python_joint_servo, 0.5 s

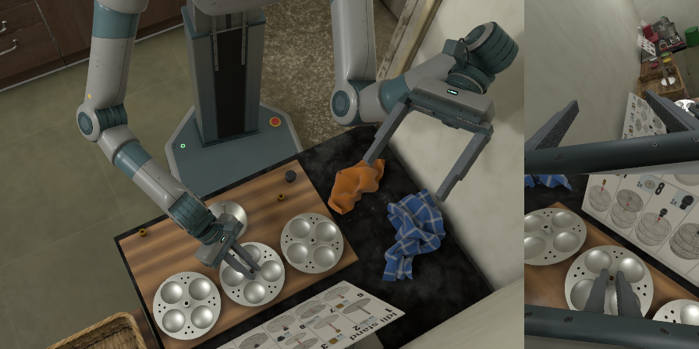R joints 16 25 -29 94 -138 55 -18, 649 -150 44, 50 45 -74, 67 -74 0, 17. L joints 56 -13 19 111 42 -113 127, 706 78 600, 56 -77 -29, -81 -44 -40, 128. Torso joints 884. Camera 973 -290 1355, -40 17 -90, 31 95 4
right.servo_j([0.286, 0.443, -0.501, 1.636, -2.411, 0.957, -0.310])
right.gripper.move(0.017)
left.servo_j([0.972, -0.222, 0.332, 1.933, 0.725, -1.980, 2.215])
left.gripper.move(0.128)
torso.move(0.884)

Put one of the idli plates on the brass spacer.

right.servo_j([0.310, 0.516, -0.491, 1.796, -2.338, 1.081, -0.279])
right.gripper.move(0.000)
left.servo_j([0.972, -0.222, 0.331, 1.934, 0.725, -1.980, 2.216])
